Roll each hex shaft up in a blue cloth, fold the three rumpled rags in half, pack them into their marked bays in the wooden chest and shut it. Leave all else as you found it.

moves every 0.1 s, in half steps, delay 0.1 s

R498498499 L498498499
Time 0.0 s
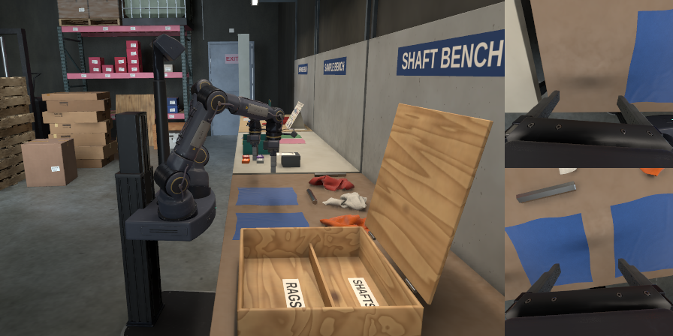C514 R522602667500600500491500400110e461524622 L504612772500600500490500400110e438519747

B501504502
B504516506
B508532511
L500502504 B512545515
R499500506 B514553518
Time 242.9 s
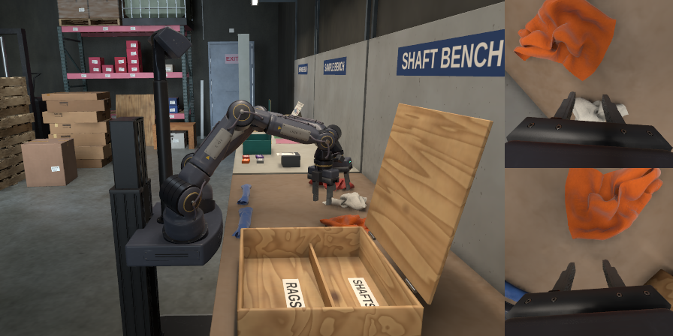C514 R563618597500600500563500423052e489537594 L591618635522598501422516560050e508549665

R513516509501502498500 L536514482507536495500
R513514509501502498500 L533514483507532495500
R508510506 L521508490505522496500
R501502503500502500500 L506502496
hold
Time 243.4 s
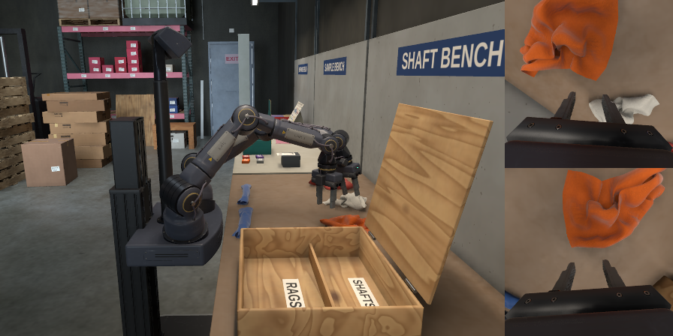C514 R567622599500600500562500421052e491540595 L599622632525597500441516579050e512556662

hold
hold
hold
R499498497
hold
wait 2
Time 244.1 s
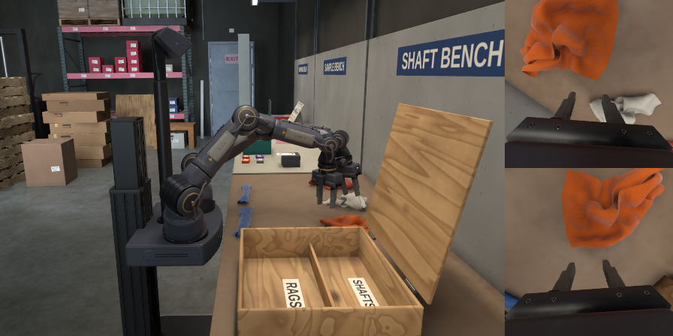C514 R567622599500600500561500421052e491540594 L599622632526597500441516579050e512556662

R490494497500496500500 L494498499496484503480
R484492496500494500500 L492500498493468505500
R480490494500492500500e487490503 L492500498491462504500
R482492495500492500500 L492502498491462504500
R482492495500492500500 L491502500490462506500
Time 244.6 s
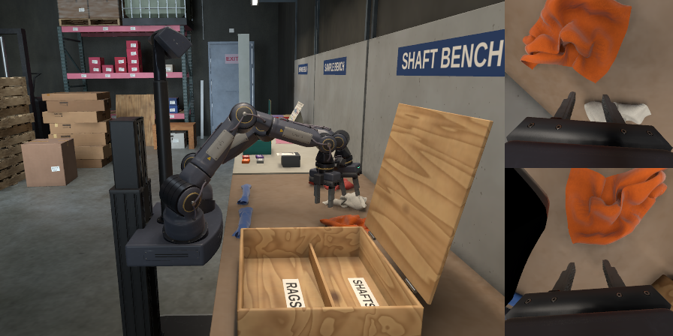C514 R564620598500600500565500424052e489537594 L598622632522597500422518561035e512556661

R482492495500492500500 L492504498490462506500
R482492495500492500500 L492504498490462506500
R484492496500492500500 L492506498490464506500
R484492496500494500500 L494506499490462506500
R484492496500494500500 L494508499490462506500
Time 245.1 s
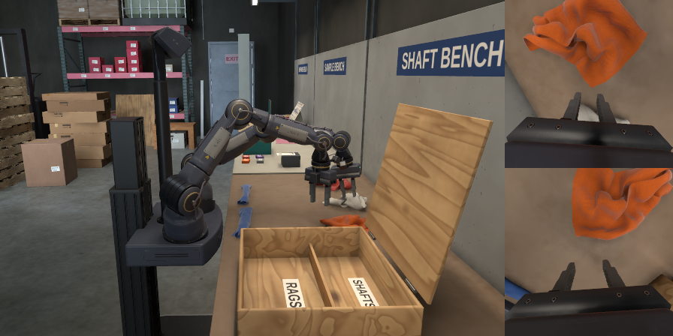C514 R560618597500600500570500429052e485534593 L597624631517599498406517529030e513558660

R484492496500492500500 L495508497488462505500
R484492496500492500500 L495508497490462506500
R484494496500492500500 L495508497490462506500
R485494494500492500500 L495510497490462506500
R486492497500492500500 L496510498491462504500
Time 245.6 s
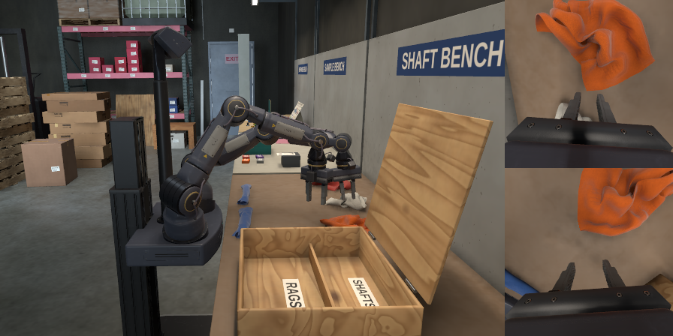C514 R556617596500600500575500434052e482531591 L596626631513599494401512494030e514560660

R486494497500492500500 L496510495491464504500
R486496497500492500500 L496510495490462506500
R488494496500492500500 L496512498490462506500
R488494496500494500500 L496512498490462506500
R488494496500494500500 L496512495488462505500
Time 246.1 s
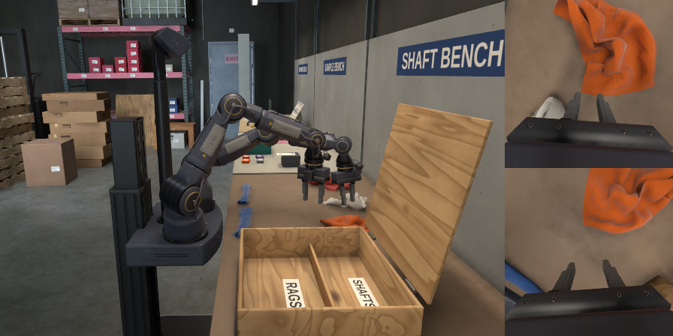C514 R553616596500600500580500440052e480529590 L595630630510599489409505460030e515561660

R487496498500492500500 L497512496491462504500
R487496498500492500500 L499512497494462504500
R487496498500494500500 L499516497496462503500
R490494497500496500500 L502518496497462501500
R490496497500496500500 L502522496498460499500
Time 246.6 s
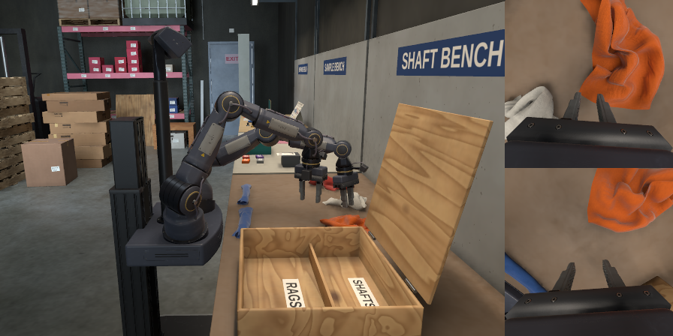C514 R551615595500600500583500444052e478527588 L596634629512599488428500431030e515562660

R490496497500494500500 L502524496500460500500
R489496499500494500500 L501522498500466500500
R490496497500494500500 L501520498501476498500
R490496497500494500500 L500520500501486498500
R490496497500494500500 L498520499
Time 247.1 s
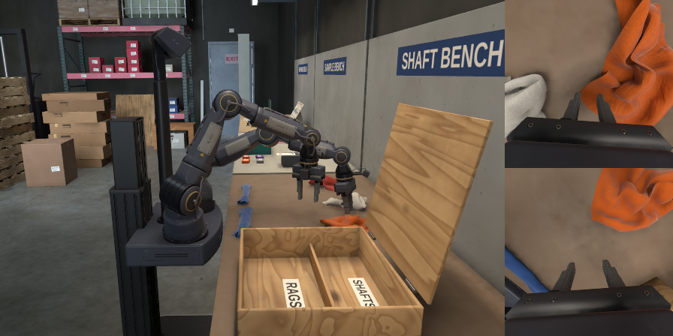C514 R549614595500600500586500449052e476526587 L597640629515598491448500414030e515563657

hold
R496498500 L497504501
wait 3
L498500499
L498502499
L498504499
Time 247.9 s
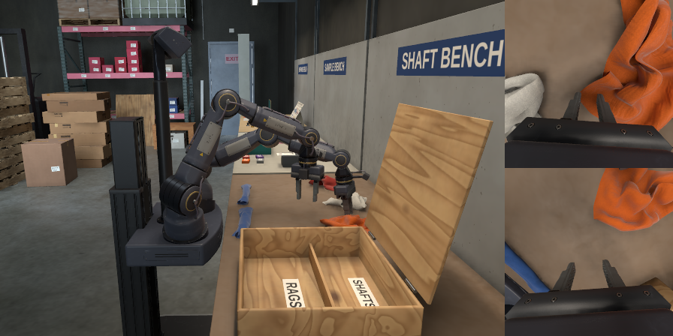C514 R548614595500600500587500450052e476525587 L597642629515598491448500414030e515563657

L500506500
L500506500
L498506499
L498504499
L498506499
hold
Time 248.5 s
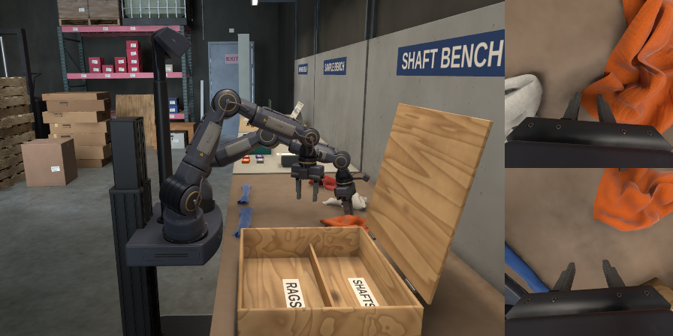C514 R548614595500600500587500450052e476525587 L597644629515598491448500414030e516564657

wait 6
L498504499500500500492
hold
hold
hold
L496506500500500500492
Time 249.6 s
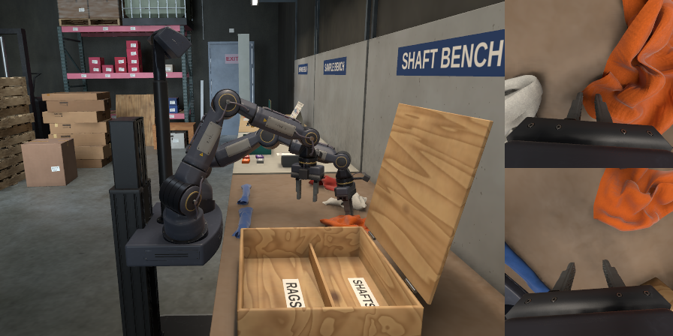C514 R548614595500600500587500450052e476525587 L597644629515598491449500414022e516565657

hold
L496506500500500500494
hold
L497506501500500500497
hold
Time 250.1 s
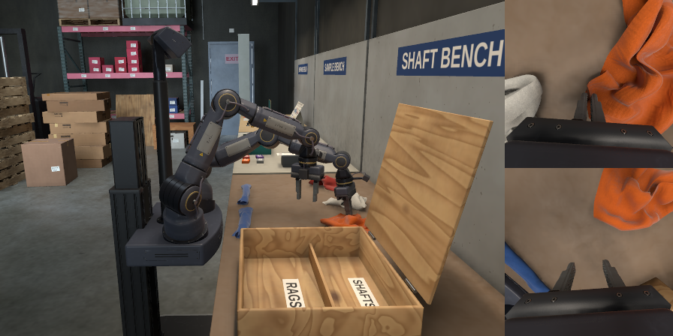C514 R548614595500600500587500450052e476525587 L597643629516598491449500414002e516564657

hold
hold
L497504501501500503497
hold
L498506499500500500500
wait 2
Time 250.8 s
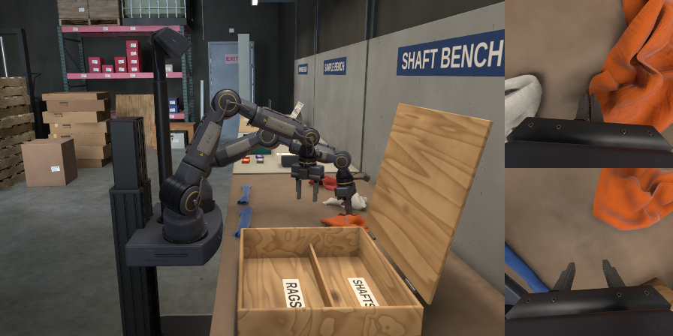C514 R548614595500600500587500450052e476525587 L597644629515598491449500414002e516565657

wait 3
L497504501
hold
hold
R490494497 L493490501
R480492494 L488474501
R474488493e480490499 L484460501
R474488493 L481454502
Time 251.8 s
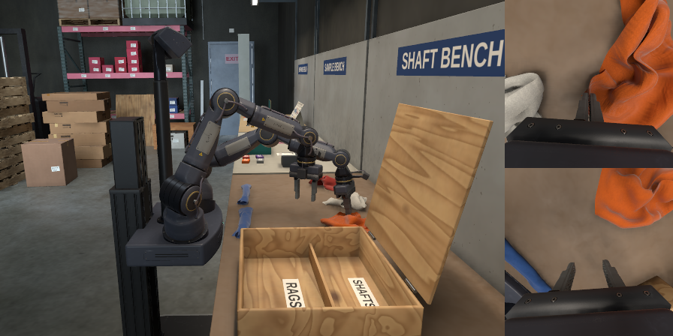C514 R545613594500600500587500450052e473524586 L595639629515598491449500414002e514561658

R476490494 L480450503
R477492493501500498500 L479446505
R476490494504498497500 L476440503
R473490495506496496500 L471436503499498497500
R474490493506496496500 L467430503497498496500
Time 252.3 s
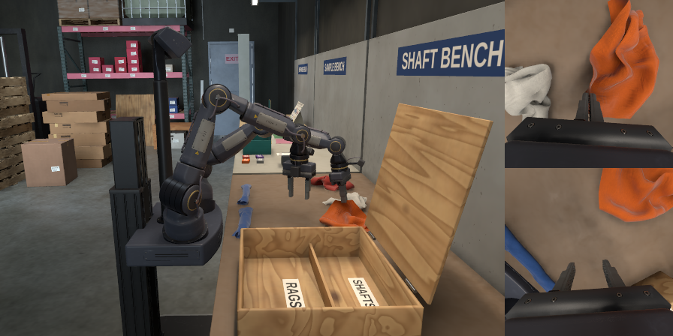C514 R539611592501600503587500451052e467520582 L590625630516598491449500414002e508550660

R474490493506496496500 L464424504497498496500
R473490495506496496500 L461420505497498496500
R473492495508496497500 L460416504499496497500
R473492495508496497500 L457414505499496497500
R474492493506496496500 L455412504497498496500
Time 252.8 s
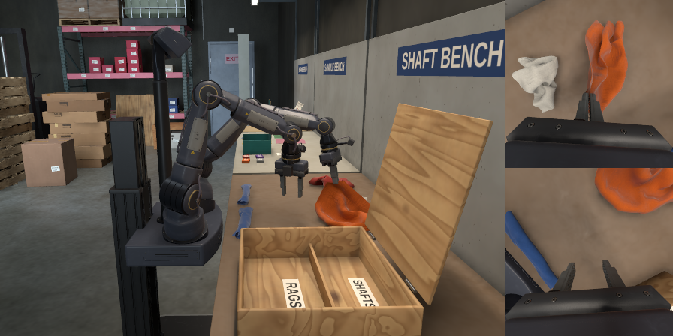C514 R533608591504599509589501455052e460516574 L580604631520597490451501413002e496536665

R473490495507496495500 L455416509
R474490498506496496500 L455416509498498499500
R479492498506496496500 L458418508497496496500
R478492500508496497500 L457416509497496496500
R479492502509496496500 L456416511496496494500
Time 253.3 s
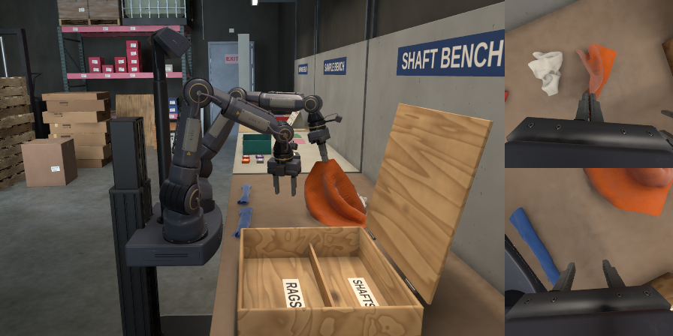C514 R527606590507599516591500458052e454514566 L569583633523597488453500412002e483526670

R478492504509496496500 L456414511496494491500
R478490507509494496500 L457414514495494488500
R478490507509494496500 L455412517495494488500
R481490506508496497500 L453412521495494488500
R480492508508496497500 L454416524495494488500
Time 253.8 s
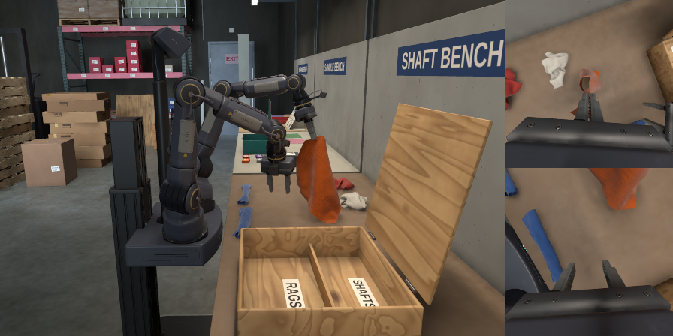C514 R522604592510597524592500462052e448514557 L558560637533593485458501409002e468519676

R482492509509494496500 L458426526495494488500
R487492509511494497500 L461432527495494488500
R491492509511496497500 L465444529494494490500
R495492509508496497500 L468458531496494491500
R496492512509496496500 L471468535497494492500
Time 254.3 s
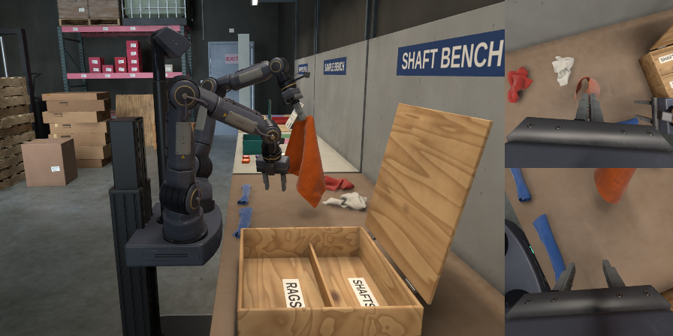C514 R519603594511594532594500466052e446514551 L549544644543589483463500407002e455517683

R498492513509496496500 L474474538497494492500
R497494514508494497500 L475476544496494494500
R499494515508494497500 L475478548498492495500
R498494517508496497500 L477480553498492495500
R498494517511496497500 L478482556498492495500
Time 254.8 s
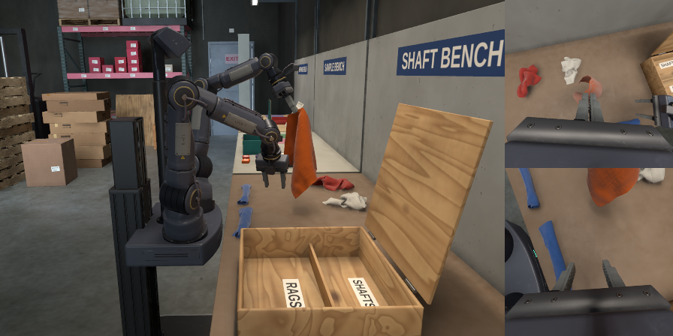C514 R519601598512591540595500470052e446514550 L543539656549585484468500405002e445517689

R497494519511496497500 L481484560498494495500
R498496521510496498500 L484486562499494493500
R497496523508496497500 L486490567499494493500
R498496521508496497500 L486494562498494495500
R498496513e499498506 L492496538499496497500
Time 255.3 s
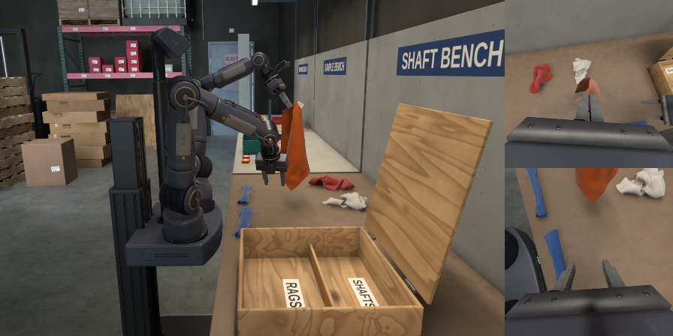C514 R519600604513587547596500473052e446514550 L539536672555582485473500404002e436518693

Re498498508
L497498501
hold
hold
hold
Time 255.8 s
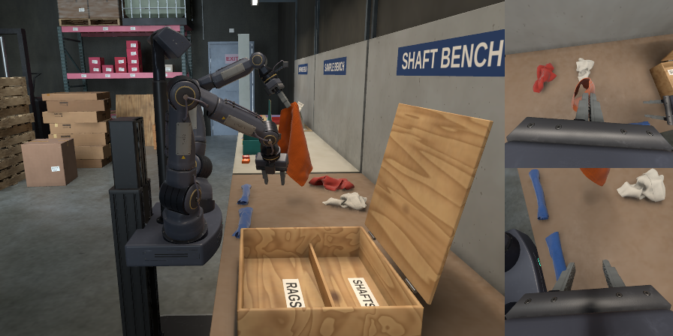C514 R519600604513587548596500474052e446514551 L539536674555582485474500404002e436518693

hold
hold
hold
hold
hold
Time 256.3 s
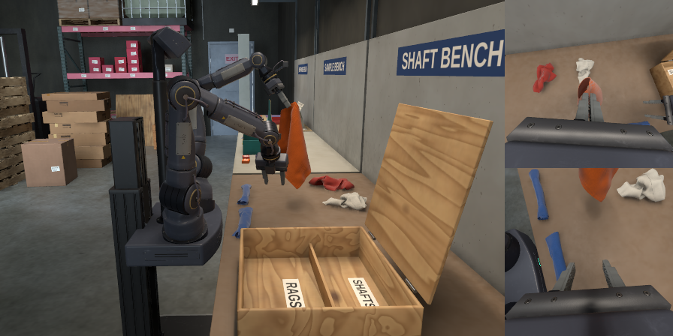C514 R519600604513587548596500474052e446514551 L539536674555582485474500404002e436518693

hold
hold
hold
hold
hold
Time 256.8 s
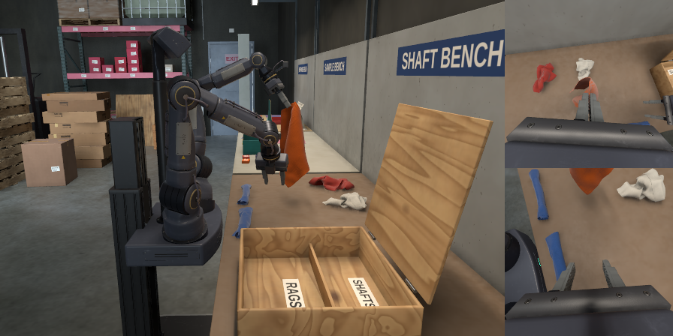C514 R519600604513587548596500474052e446514551 L539536674555582485474500404002e436518693

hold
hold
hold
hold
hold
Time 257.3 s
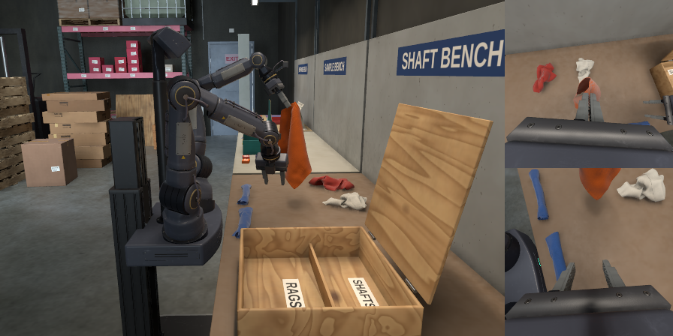C514 R519600604513587548596500474052e446514551 L539536674555582485474500404002e436518693

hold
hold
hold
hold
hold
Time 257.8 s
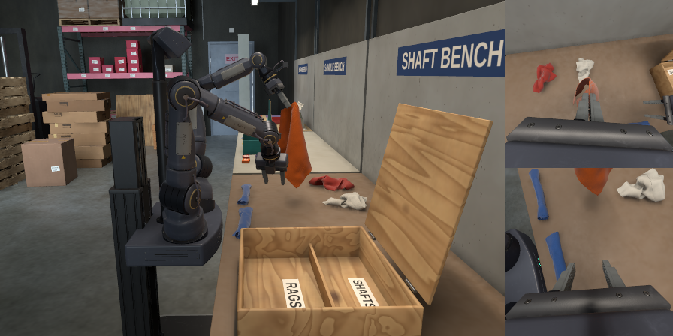C514 R519600604513587548596500474052e446514551 L539536674555582485474500404002e436518693

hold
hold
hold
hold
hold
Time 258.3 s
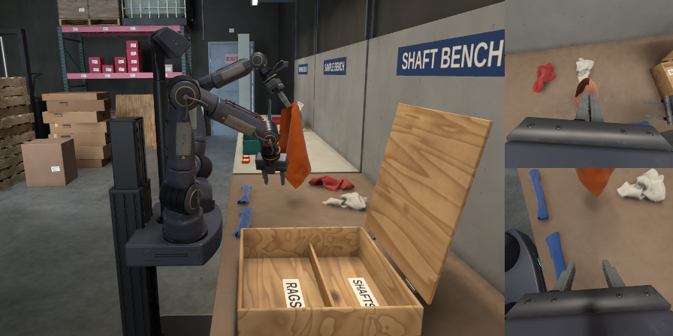C514 R519600604513587548596500474052e446514551 L539536674555582485474500404002e436518693

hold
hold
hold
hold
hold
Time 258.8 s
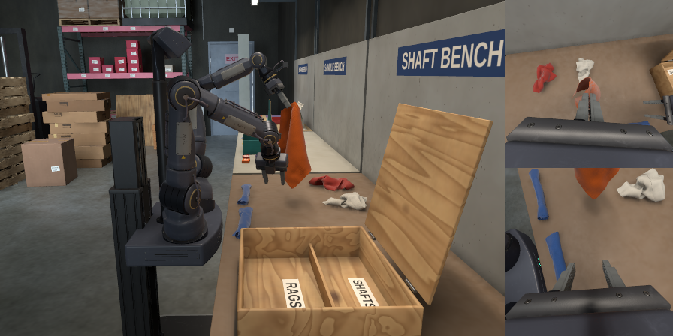C514 R519600604513587548596500474052e446514551 L539536674555582485474500404002e436518693

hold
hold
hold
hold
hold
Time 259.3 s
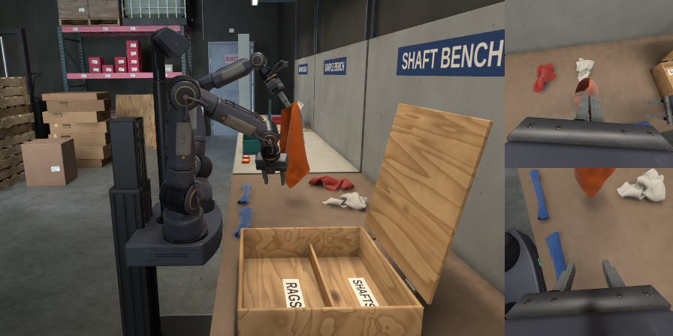C514 R519600604513587548596500474052e446514551 L539536674555582485474500404002e436518693

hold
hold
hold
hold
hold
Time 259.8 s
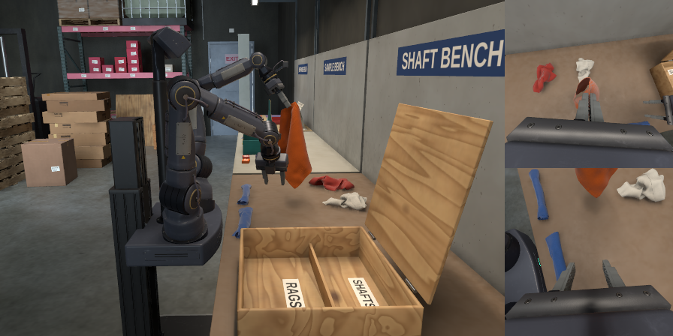C514 R519600604513587548596500474052e446514551 L539536674555582485474500404002e436518693

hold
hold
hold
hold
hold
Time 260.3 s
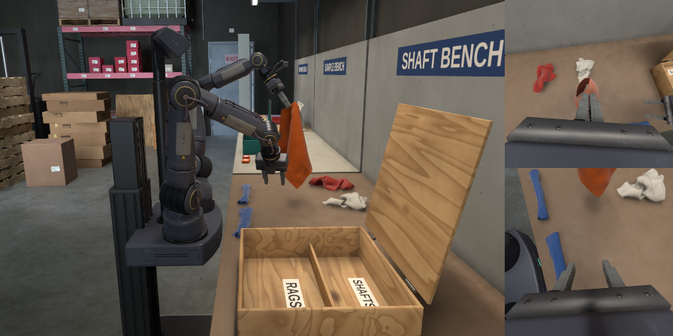C514 R519600604513587548596500474052e446514551 L539536674555582485474500404002e436518693

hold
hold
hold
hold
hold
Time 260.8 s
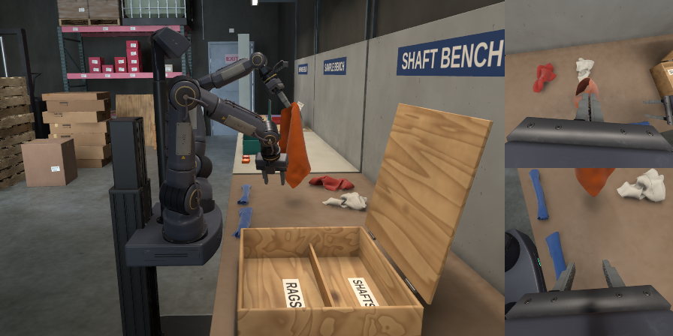C514 R519600604513587548596500474052e446514551 L539536674555582485474500404002e436518693

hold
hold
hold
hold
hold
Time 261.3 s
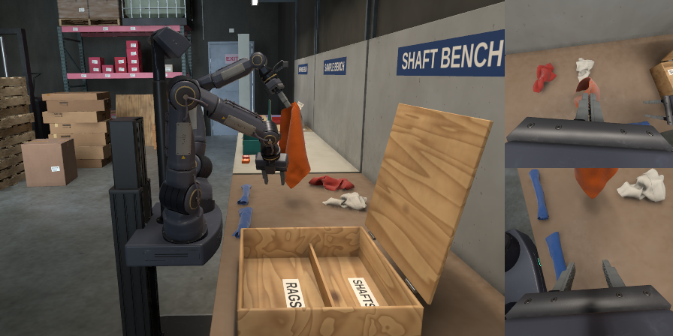C514 R519600604513587548596500474052e446514551 L539536674555582485474500404002e436518693

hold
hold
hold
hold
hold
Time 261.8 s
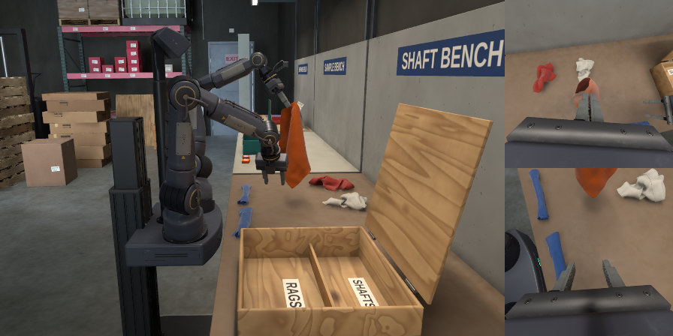C514 R519600604513587548596500474052e446514551 L539536674555582485474500404002e436518693

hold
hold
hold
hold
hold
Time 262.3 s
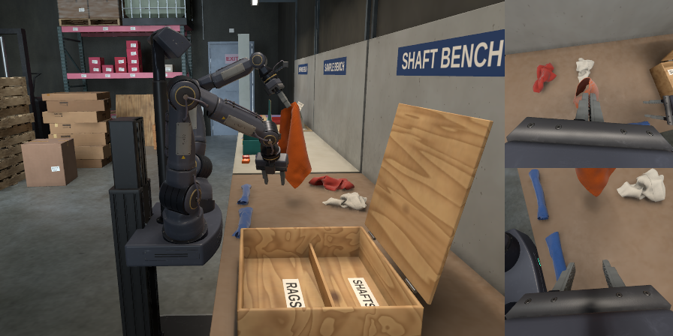C514 R519600604513587548596500474052e446514551 L539536674555582485474500404002e436518693

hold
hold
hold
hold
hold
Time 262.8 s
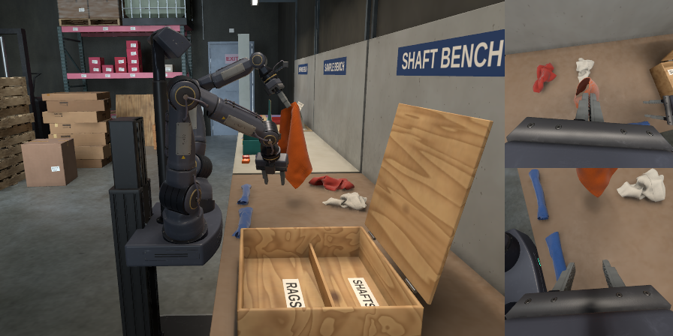C514 R519600604513587548596500474052e446514551 L539536674555582485474500404002e436518693

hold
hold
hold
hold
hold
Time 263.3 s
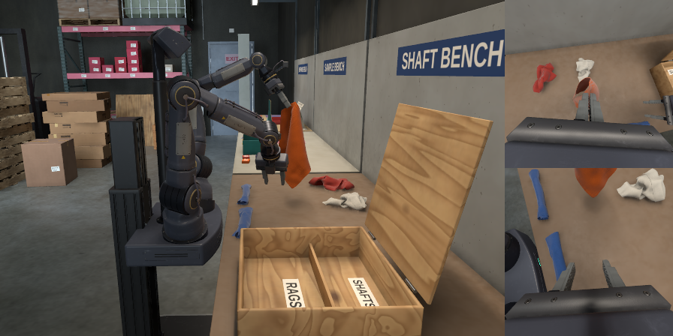C514 R519600604513587548596500474052e446514551 L539536674555582485474500404002e436518693

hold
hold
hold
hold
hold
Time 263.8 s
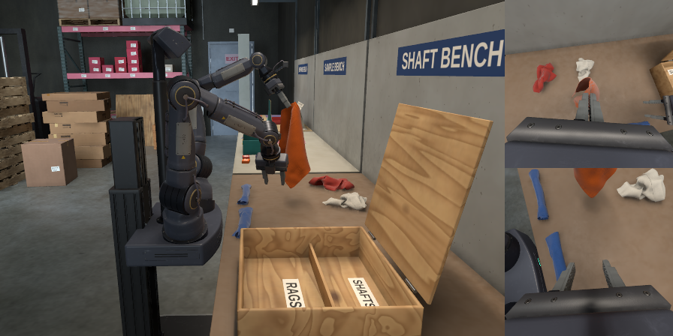C514 R519600604513587548596500474052e446514551 L539536674555582485474500404002e436518693

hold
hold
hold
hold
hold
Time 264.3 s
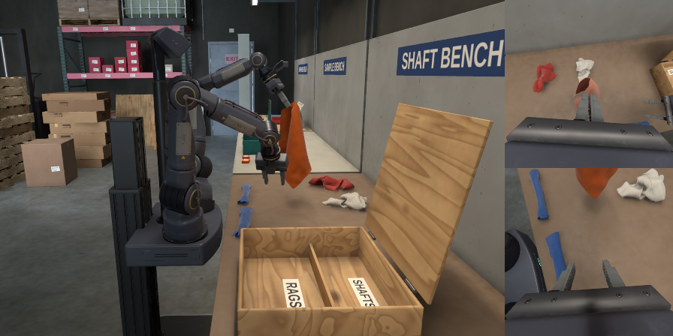C514 R519600604513587548596500474052e446514551 L539536674555582485474500404002e436518693

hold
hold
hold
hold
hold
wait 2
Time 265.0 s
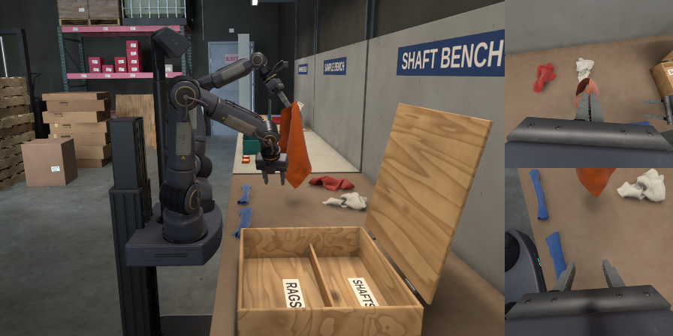C514 R519600604513587548596500474052e446514551 L539536674555582485474500404002e436518693

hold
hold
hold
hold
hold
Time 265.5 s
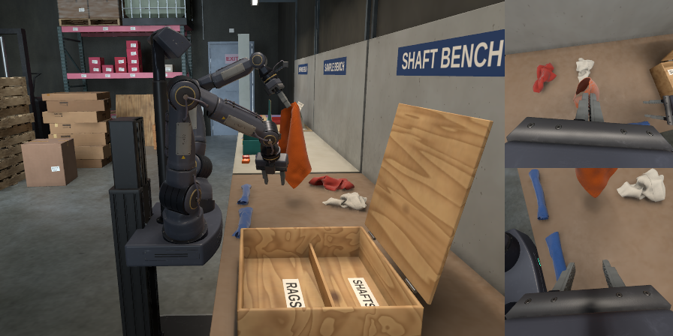C514 R519600604513587548596500474052e446514551 L539536674555582485474500404002e436518693

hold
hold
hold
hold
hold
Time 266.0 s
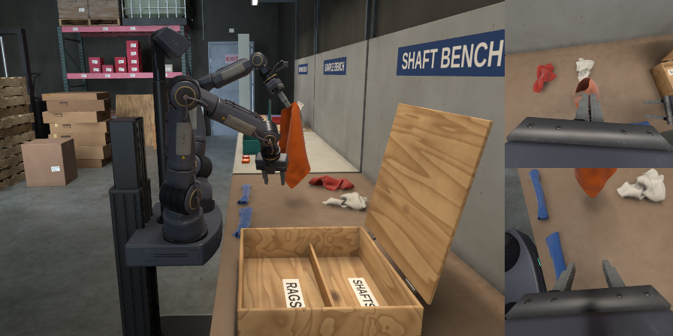C514 R519600604513587548596500474052e446514551 L539536674555582485474500404002e436518693

R500498518512504495500
R503498538524508492500
R504500545530510490500
R507498544531510489500
R507498544531510489500
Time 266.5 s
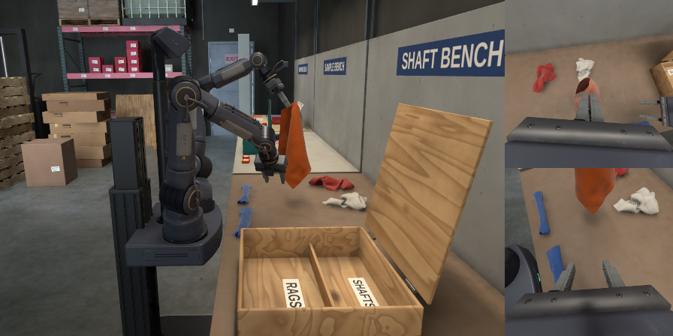C514 R520600613521575562595500468052e447514549 L539536674555582485474500404002e436518693

R506498546531510489500
R506498546529510488500
R506498546529510488500
R506498546529510488500
R507498544529510488500
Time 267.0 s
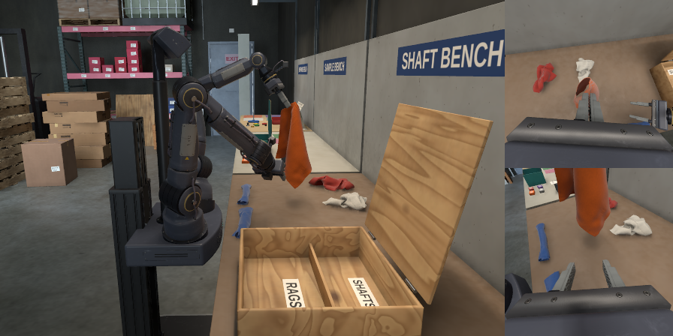C514 R523600625534554577591500459052e453515550 L539536674555582485474500404002e436518693

R507498544528510485500
R509498545528510485500
R509498545528510485500
R509498540528510485500
R505498525519508489500
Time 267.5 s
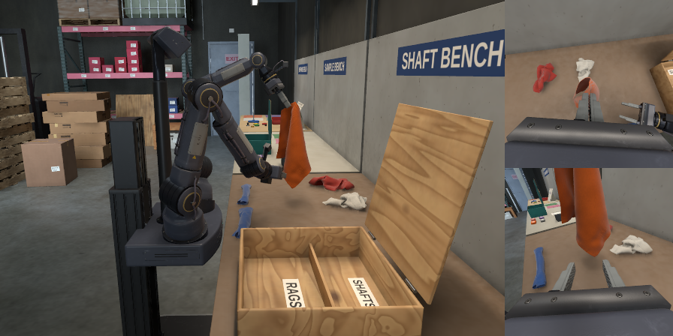C514 R525600637546529584588500452052e464517563 L539536674555582485474500403002e436518693

hold
hold
hold
hold
hold
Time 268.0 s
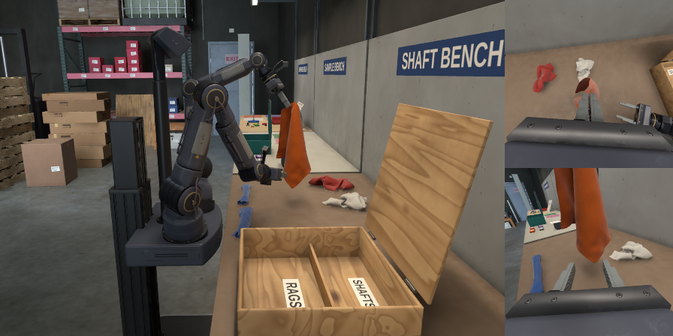C514 R525600638548526584587500450052e465517565 L539536674555582485474500404002e436518693

hold
hold
hold
hold
hold
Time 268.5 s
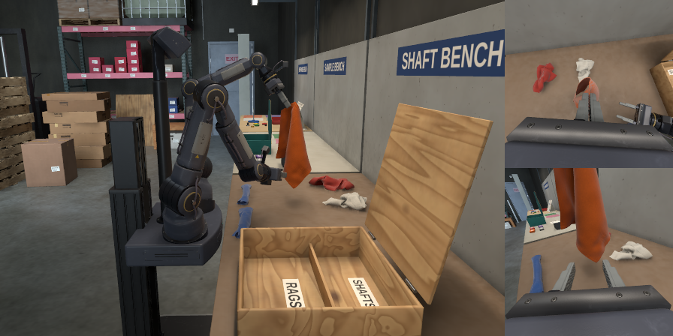C514 R525600638548526584587500450052e465517565 L539536674555582485474500404002e436518693

hold
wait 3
R498498499500500500492 L499496497499498497500
R496498500 L499496497499496497500
R495498502 L496496498498494499500
R495498502 L496496498498494499500
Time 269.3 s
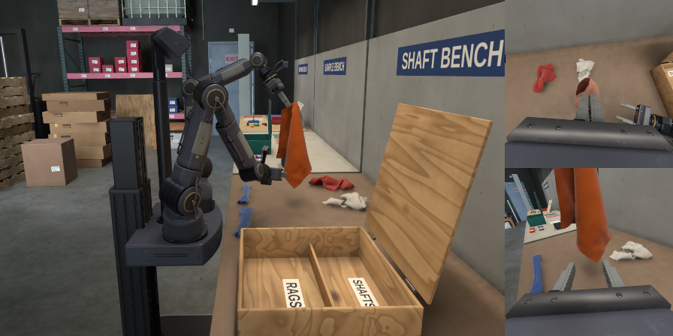C514 R525600638548526584587500450044e465517565 L539535674556582486475500403002e435518693

R495496502 L498498499500492500500
R494496504e493498510 L498498499500488500500
R494496504503500499500e493498514 L498498499500486500500
R493496505e492498516 L496498498501484498500
R493494505e491498513 L497498496500482500500
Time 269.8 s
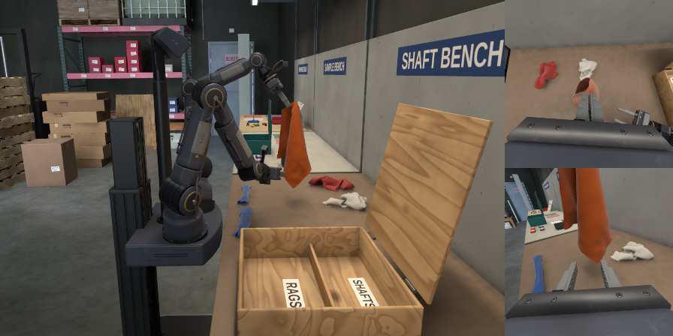C514 R524600639548525584587500450044e464517567 L539535675557582491485499401002e435519694

R492494507e490496515 L496498498500480500500
R491494509501500498500e490498515 L498498499500478500500
R491494509e488498514 L496498498500476500500
R489494508503500499500e488498514 L496498498500474500500
R488492510503500499500e487498516 L496498498500472500500
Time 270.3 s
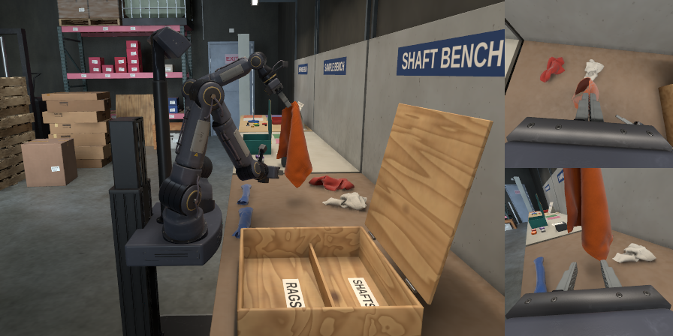C514 R523598642548524584587500450044e461516571 L539535674558582502504499400002e436518693

R488492510e486498515 L498498499500470500500
R488492510501500498500e486498515 L498498499500470500500
R488492510503500499500e486498515 L498498499500470500500
R489492512503500499500e485500517 L496498498502470501500
R489490512e485500517 L497500496502468501500
